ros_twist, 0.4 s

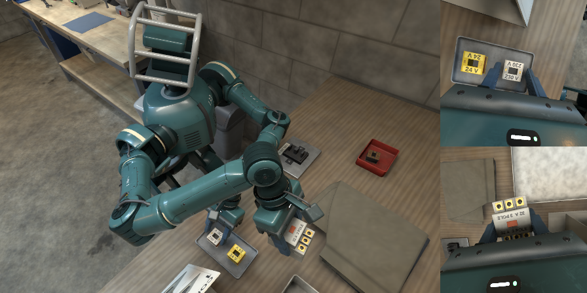R 562 -242 248, 39 -1 -92, 0 -100 1, 58. L 357 -261 39, -6 -46 -88, -99 11 1, 52. Base. Camera 603 -494 796, -43 52 -74, 82 57 -7

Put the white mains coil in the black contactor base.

right_twist: {linear: {x: 0.000, y: 0.000, z: 0.000}, angular: {x: 0.00, y: 0.00, z: 0.00}}
right_gripper: {position: 0.048}
left_twist: {linear: {x: -0.002, y: 0.001, z: -0.035}, angular: {x: 0.00, y: 0.00, z: 0.00}}
left_gripper: {position: 0.052}
cmd_vel: {linear: {x: 0.000, y: 0.000}, angular: {z: 0.000}}
